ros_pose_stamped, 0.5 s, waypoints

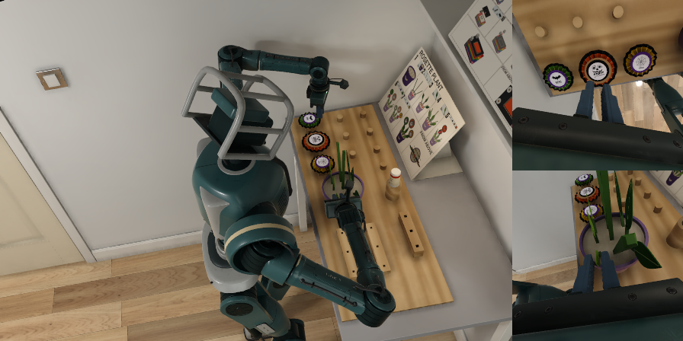R 328 97 155, 4 82 -56, 100 -6 -1, 13. L 352 452 199, 0 0 -100, -43 -90 0, 13. Base. Camera 49 -960 1609, 2 65 -76, 98 -15 -10
right_pose: {position: {x: 0.3285, y: 0.0967, z: 0.1549}, orientation: {x: -0.645, y: -0.605, z: -0.337, w: 0.323}}
right_gripper: {position: 0.0130}
left_pose: {position: {x: 0.3518, y: 0.4525, z: 0.1995}, orientation: {x: 0.976, y: -0.220, z: 0.001, w: 0.000}}
left_gripper: {position: 0.0130}
base: {forward: 0.0000, left: 0.0000, turn_left: 0.000}

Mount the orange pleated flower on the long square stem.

right_pose: {position: {x: 0.3300, y: 0.0623, z: 0.1731}, orientation: {x: -0.650, y: -0.611, z: -0.327, w: 0.313}}
left_pose: {position: {x: 0.3518, y: 0.4524, z: 0.1995}, orientation: {x: 0.976, y: -0.220, z: 0.001, w: 0.000}}
base: {forward: 0.0002, left: 0.0002, turn_left: 0.000}
